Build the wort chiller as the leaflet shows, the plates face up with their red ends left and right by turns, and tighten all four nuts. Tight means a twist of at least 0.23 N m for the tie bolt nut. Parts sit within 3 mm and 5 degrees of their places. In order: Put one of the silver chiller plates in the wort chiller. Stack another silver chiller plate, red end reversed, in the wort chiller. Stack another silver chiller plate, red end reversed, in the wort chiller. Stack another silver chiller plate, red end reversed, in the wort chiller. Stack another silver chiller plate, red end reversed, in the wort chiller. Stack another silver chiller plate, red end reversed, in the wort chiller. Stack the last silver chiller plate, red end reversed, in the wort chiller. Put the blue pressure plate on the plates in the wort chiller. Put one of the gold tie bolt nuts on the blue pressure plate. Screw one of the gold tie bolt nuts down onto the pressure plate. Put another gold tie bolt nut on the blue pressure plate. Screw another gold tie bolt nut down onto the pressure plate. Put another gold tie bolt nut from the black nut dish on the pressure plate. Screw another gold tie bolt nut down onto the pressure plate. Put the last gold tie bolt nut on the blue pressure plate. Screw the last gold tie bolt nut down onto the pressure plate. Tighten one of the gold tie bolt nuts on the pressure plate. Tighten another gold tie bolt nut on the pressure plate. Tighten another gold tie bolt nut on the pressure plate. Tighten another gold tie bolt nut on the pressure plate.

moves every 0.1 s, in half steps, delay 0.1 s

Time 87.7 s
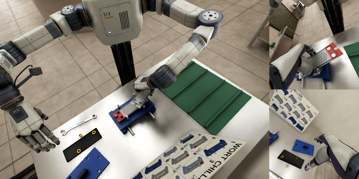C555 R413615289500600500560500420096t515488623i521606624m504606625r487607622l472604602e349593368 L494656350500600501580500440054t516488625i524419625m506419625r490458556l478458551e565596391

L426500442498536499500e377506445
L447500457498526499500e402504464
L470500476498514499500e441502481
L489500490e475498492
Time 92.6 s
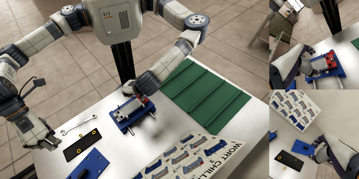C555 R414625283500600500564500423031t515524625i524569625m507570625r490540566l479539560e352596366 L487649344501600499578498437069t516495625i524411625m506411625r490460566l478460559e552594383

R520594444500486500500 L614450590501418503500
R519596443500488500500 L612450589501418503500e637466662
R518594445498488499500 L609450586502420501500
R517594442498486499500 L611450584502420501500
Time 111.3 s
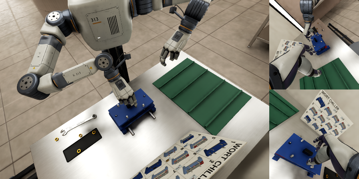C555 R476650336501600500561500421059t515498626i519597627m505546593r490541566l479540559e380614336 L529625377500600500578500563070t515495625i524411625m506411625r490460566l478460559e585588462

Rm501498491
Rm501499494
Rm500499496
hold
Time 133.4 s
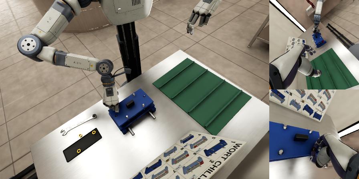C555 R459667337501600501498501400005t518532606i518560608m507544568r490540560l479539555e377594375 L560601400500600500578500563070t515495625i524411625m506411625r490460566l478460559e616564485

R500502500499624502500t501506497i502492496m500500497l500500498
R500502500501624503500m500500497r500501498l500501498e598544477
R503502499502622501500t501505497i501493496m500501498
R503502499501586503500r499501498l500501499
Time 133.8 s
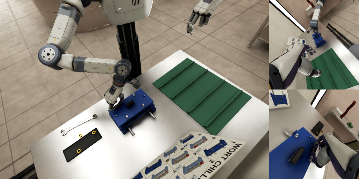C555 R459667338501600500423500436005t518532606i519560608m507544564r490541558l479540552e395604369 L560601400500600500578500563070t515495625i524411625m506411625r490460566l478460559e616564485

R501502498501540503500t500504498i500494497m500501499l500501499
Ri501494497r500501499
Rr500502499l500501499
hold
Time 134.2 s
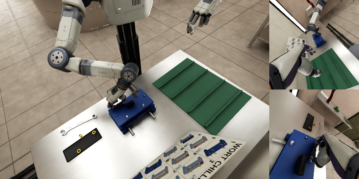C555 R459667338500600499408500460006t517532606i518560608m507545563r490542556l478541551e404609369 L560601400500600500578500563070t515495625i524411625m506411625r490460566l478460559e616564485

R499502497500498500500t501503499i501496498r499500500
R499502497500492500500t500501500i500499500r500499500l500500501
R499502497500472500500t500498500i500502500e480482496
R499502496502432501500t500496500i500504500
R497502495502398501500t500494501i499507499m500499502r500499502
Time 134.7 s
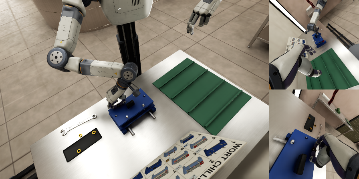C555 R459667338500600499412500453007t517532607i518561609m507545563r490542556l478542551e402608368 L560601400500600500578500563070t515495625i524411625m506411625r490460566l478460559e616564485

R496500499500382500500t500494501i499505499m500499505l501498503e410448513
R498498499501378498500t499498500m500500506r500499506l501498505
R500498500501378498500t500501499m500500506r500499504l500499504e407442529
R502500501500380500500m500500506l500500502
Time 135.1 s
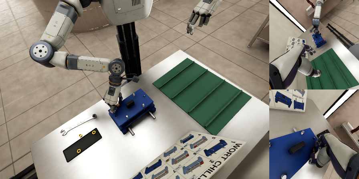C555 R459667337500600500468500405016t517525607i517567607m507544567r490541559l478540554e386598370 L560601400500600500578500563070t515495625i524411625m506411625r490460566l478460559e616564485

R502500501500380500500m500499505r500500502l500500502
R500500500500384500500t500501500r500500502e444444524
R501498498501400498500r500500502
R501498498501418496500r500500502l501500502
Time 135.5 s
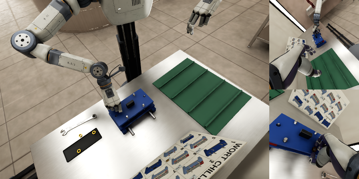C555 R459667337498600501549501413014t517527606i517567607m507544574r490541563l478540557e372587376 L560601400500600500578500563070t515495625i524411625m506411625r490460566l478460559e616564485

R501498498501430496500i500499500r500500502
R501498496499458497500r500500502
hold
hold
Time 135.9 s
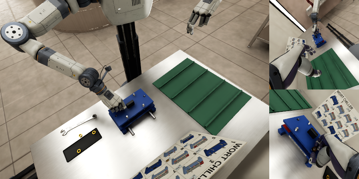C555 R459667336500600500583500445013t517527607i517567607m507544574r490540565l479540559e371579375 L560601400500600500578500563070t515495625i524411625m506411625r490460566l478460559e616564485

hold
Rt500505500i500495500
R500500500500502500500
R500500500500506500500i500495500
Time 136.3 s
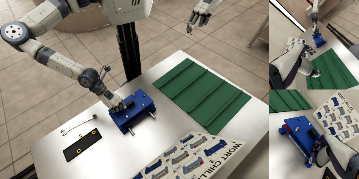C555 R459667337500600500584500445011t517528607i517565608m507544574r490540566l479540559e371579375 L560601400500600500578500563070t515495625i524411625m506411625r490460566l478460559e616564485

R500500500500516500500i500496500
R499502502502542501500t500500499i500497499
R499502502502570501500t501507495i502491495m500500498r500500498l500500498
R497500501500592500500t502514492i503486491m500500497r500500497
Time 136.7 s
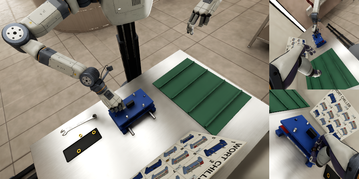C555 R459667337500600501575501434006t517531607i518561608m507544574r490540566l479540559e370582376 L560601400500600500578500563070t515495625i524411625m506411625r490460566l478460559e616564485

R497500501498608499500t502512494i503487492m500500497r500500497l501500497e535554488
R500498500498616499500t501512495i502487493m500500497r500500497
R502498501497618501500t501511496i502488494m500500497r500500497l501501498
R502498501499620502500t501510496m500500497r500500497l500500498e588554468
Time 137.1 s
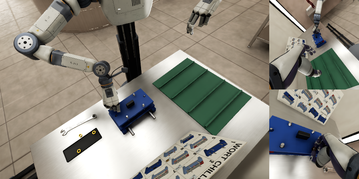C555 R459667337501600501514501401004t518533605i518560607m507544570r490540562l479540556e376593375 L560601400500600500578500563070t515495625i524411625m506411625r490460566l478460559e616565485

R500498500499620502500t501508496i502491495m500500497r500500497l500500498
R503498499499618502500t501507497i501492496m500500497l500500498
R503498499499620502500t501506497i501493496m500500497r500501497l500501498e593548486
R501498498501598503500t501505498i501494497m500500497l500501498
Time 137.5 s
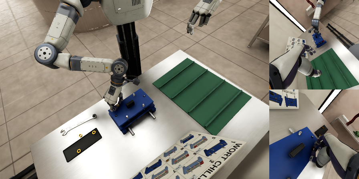C555 R459667338501600500436501423004t517533606i519559608m507544566r490540559l479540554e394605370 L560601400500600500578500563070t515495625i524411625m506411625r490460566l478460559e616564485

R501498498501554503500t501504498m500501498
Rt501503498i500495497r499501499l500501499
Rm500501499l500501499
Rr500502499
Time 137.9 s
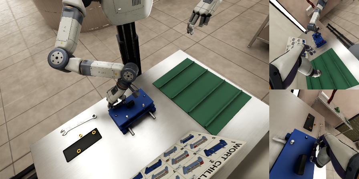C555 R459667338500600500409500459005t517533606i518560608m507544563r490541557l478541552e403610369 L560601400500600500578500563070t515495625i524411625m506411625r490460566l478460559e616564485

Rt501502499i501496498r500501500
R499500497500494500500t500501500i500499499
R499500497500484500500t500499500i500501500r500499500
R497500495500448500500t500497500i500503500r500499500e464470495
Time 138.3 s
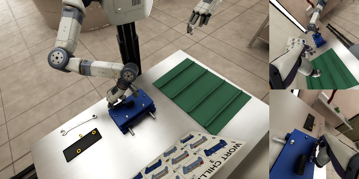C555 R459667338500600500409500458006t517532607i518560608m507545563r490543556l478542551e403609369 L560601400500600500578500563070t515495625i524411625m506411625r490460566l478460559e616564485

R497500495502406501500t500495500i500504500m500500501
R497500497502382501500t500494501i499506499m500499505r500498503l501498502
R498500499500376500500t500495501m500499506r500499506l500499503e405444520
R500500500500376500500t500498500i500502500m500500506r500499505l500498506
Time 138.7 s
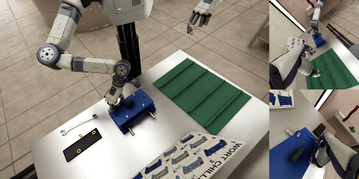C555 R459667337500600500445500417013t517527607i518565608m507545564r490541557l478541551e392602369 L560602400500600500578500563070t515495625i524411625m506411625r490460566l478460559e616565485

R500498500500376500500t500502499m500500506l500499504
R500500500501378498500m499500505r500500502l500500502e420442533
R501498498501380498500r500500502l501500502
R501498498501394498500r500500502
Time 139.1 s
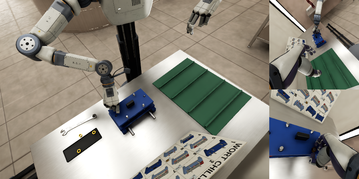C555 R459667337499600500527501404014t517527607i518567608m506544573r490540562l478540557e375591375 L560601400500600500578500563070t515495625i524411625m506411625r490460566l478460559e616564485

R503498499501414498500r500500502l500500502
R502500501501426498500m500500501r500500502e504450487
R503498499499438497500r500500502l500500501e519436475
R502496494499464497500
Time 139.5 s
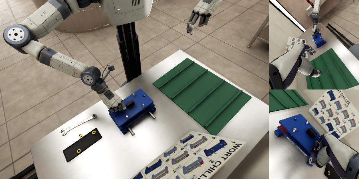C555 R459668337499600501580502440013t517527606i518567608m506544574r490540565l478540559e371581376 L560601400500600500578500563070t515495625i524411625m506411625r490460566l478460559e616564485

hold
hold
hold
R500500500500502500500t500502500i500497500
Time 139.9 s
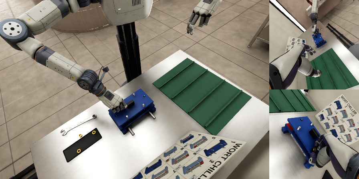C555 R459667336500600500588500453013t517527606i518567608m506544574r490540566l478540559e373575373 L560602400500600500578500563070t515495625i524411625m506411625r490460566l478460559e616564485

R500500500500504500500t500505500i500494500
R500500500500506500500
R499500502500514500500i500495500
R499502502502536501500t500498500i500499499
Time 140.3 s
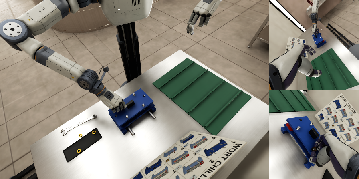C555 R459667336500600500587500451007t517531606i518562608m506544574r490540566l478540559e373576373 L560601400500600500578500563070t515495625i524411625m506411625r490460566l478460559e616564485

R499502502500560500500t501504497i502493496m500500498r500500499l500500499
R498500499500576500500t502511494i503487492m500500497r500500497l500500497
R498498499498594499500t502514493i503485491m500500497l501500497
R498498499498612499500t501511495i502487493m500500497r500500497
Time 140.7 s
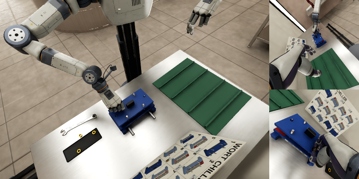C555 R459667337500600501564501423005t518532605i519560607m506544572r490540565l478540558e371584376 L560601400500600500578500563070t515495625i524411625m506411625r490460566l478460559e616564485

R500498500498622499500t501512495m500500497r500500497l501501498e563558474
R500498500498626499500t500510495i501488494m500500497r500500497l500500498
R502498501499626502500t500509496i499490495m500500497r500500497l500500498e595554466
R500498500501626503500t501508496i500491495m501500497r500500497l500500498
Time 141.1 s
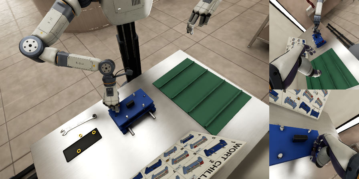C555 R459667337501600500489501401004t518532606i520559608m506544569r490540561l479540555e381596373 L560601400500600500578500563070t515495625i524411625m506411625r490460566l478460559e616564485

R500498500501626503500t500506497i501493496m500500497l500501498e599552480
R500500500499622502500t500505497i501494496m500500497r500501498l500501498
R501498498501586503500t500504498i501495497l500501498e563528493
R501498498501540503500t500503498m500501498
